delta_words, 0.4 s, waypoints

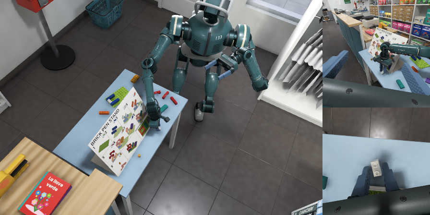R 55 1415 763, 20 98 -4, -21 0 -98, 25. L 337 1045 905, -84 20 -51, -44 31 84, 110. Base. Camera 1447, 4 84 54, 100 -5 0

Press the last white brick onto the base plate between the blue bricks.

R down 11 tipaway 0 L right 0 B500500500
